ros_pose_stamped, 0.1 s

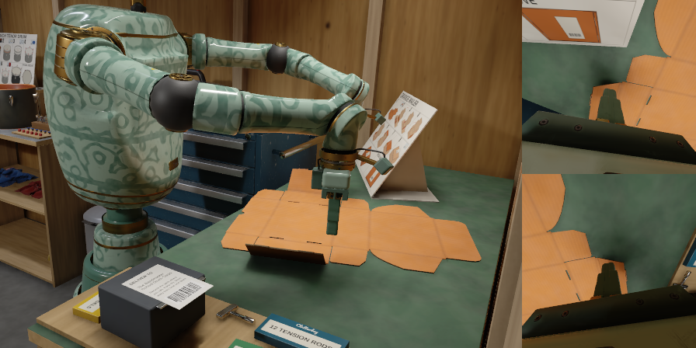R 595 -279 96, 0 -4 -100, 4 -100 4, 0. L 595 210 95, 0 2 -100, -3 -100 -2, 0. Base. Camera 636 -1110 450, -21 93 -29, 97 23 3
right_pose: {position: {x: 0.5954, y: -0.2787, z: 0.0963}, orientation: {x: 1.000, y: 0.020, z: 0.000, w: 0.022}}
right_gripper: {position: 0.0000}
left_pose: {position: {x: 0.5949, y: 0.2103, z: 0.0946}, orientation: {x: -1.000, y: 0.016, z: 0.002, w: 0.010}}
left_gripper: {position: 0.0000}
base: {forward: 0.0000, left: 0.0000, turn_left: 0.000}

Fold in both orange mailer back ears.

right_pose: {position: {x: 0.6130, y: -0.2593, z: 0.0653}, orientation: {x: 0.999, y: 0.026, z: 0.001, w: 0.026}}
left_pose: {position: {x: 0.6123, y: 0.1907, z: 0.0626}, orientation: {x: -1.000, y: 0.019, z: 0.004, w: 0.013}}
base: {forward: 0.0000, left: 0.0001, turn_left: 0.000}
